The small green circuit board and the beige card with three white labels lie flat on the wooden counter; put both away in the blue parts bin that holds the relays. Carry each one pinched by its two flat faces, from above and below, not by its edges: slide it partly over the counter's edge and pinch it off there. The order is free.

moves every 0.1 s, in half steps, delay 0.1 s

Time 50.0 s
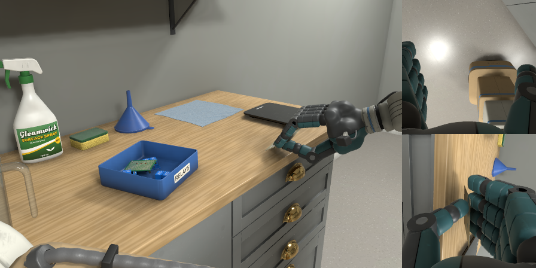C521 R552580450418539542465408518000t500487679i543508683m514508683r486508683l457508683e689549419 L471598279500600500498500600156t500597680i543407683m514407683r486407683l457407683e553538274

R419468477493506491500
R415474475493506491500
R413476474492508488500
R410476473492508488500
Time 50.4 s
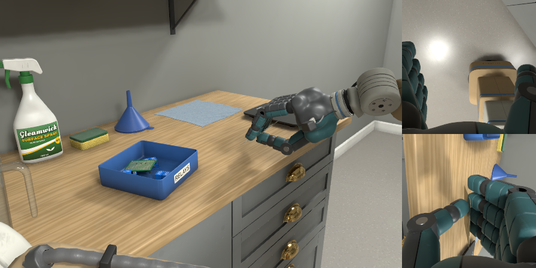C521 R534574446423546544460411524000t500487679i543508683m514508683r486508683l457508683e665566419 L470598279500600500498500600156t500597680i543407683m514407683r486407683l457407683e553538274

R406474472492508488500
R404474471492508486500
R404472471492508488500
R402472470492508488500
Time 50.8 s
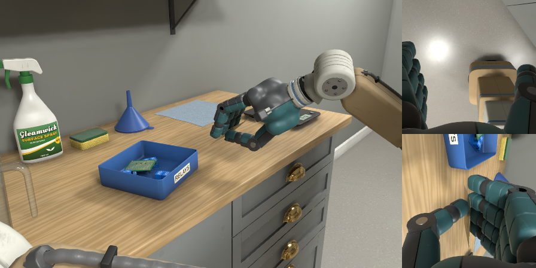C521 R513569441431556545454417532000t500487679i543508683m514508683r486508683l457508683e630575417 L470598279500600500498500600156t500597680i543407683m514407683r486407683l457407683e553538273

R402474472492508488500
R402478472492508488500
R402484470492508488500
R400490470492508488500
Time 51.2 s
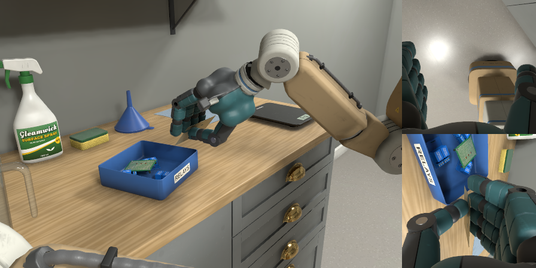C521 R491565435440565546449424541000t500487679i543508683m514508683r486508683l457508683e597571416 L470598279500600500498500600156t500597680i543407683m514407683r486407683l457407683e554539273

R402496470492506488500
R410498473492506488500
R423500478493506491500t500504499i500498499m500497499r500497499l500497499
R440500482493504495500
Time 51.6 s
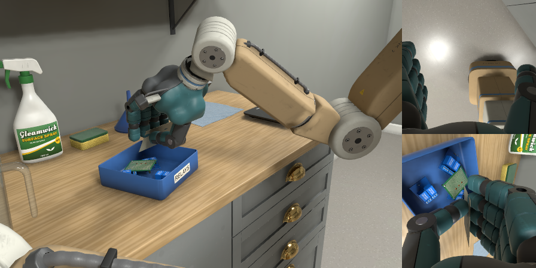C521 R470565430450574545445432549000t500487679i543508683m514508683r486508683l457508683e573560414 L470598279500600500498500600156t500597680i543407683m514407683r486407683l457407683e554539273

R464500489496502499500
R485498494498500499500
hold
hold
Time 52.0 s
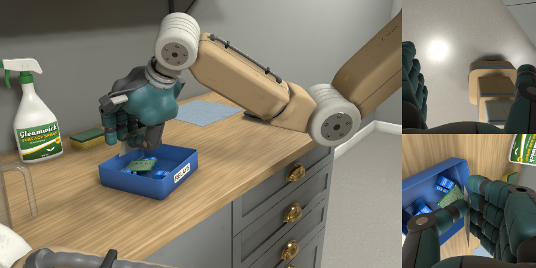C521 R460565427454577544444436553000t500487679i543508683m514508683r486508683l457508683e563553412 L470598279500600500498500600156t500597680i543407683m514407683r486407683l457407683e554539273

hold
hold
R500504504495500496500
R498512510491500490500
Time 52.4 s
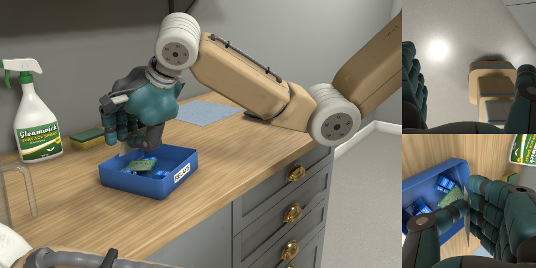C521 R460565427453577544444436553000t500487679i543508683m514508683r486508683l457508683e564553412 L470598279500600500498500600156t500597680i543407683m514407683r486407683l457407683e554539273

R498520516490500488500
R499524515489498490500
R501526509
R504524500498500499500
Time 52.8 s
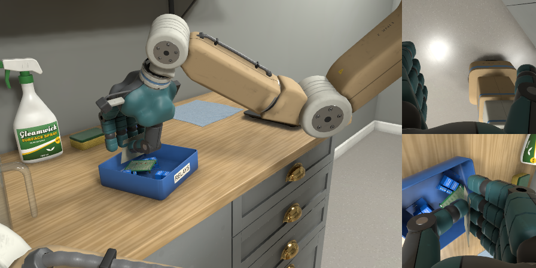C521 R459570430460583538439445557000t500487679i543508683m514508683r486508683l457508683e561550417 L470598279500600500498500600156t500597680i543407683m514407683r486407683l457407683e554539273

R509522493
R512516492
R512516490
R512514492
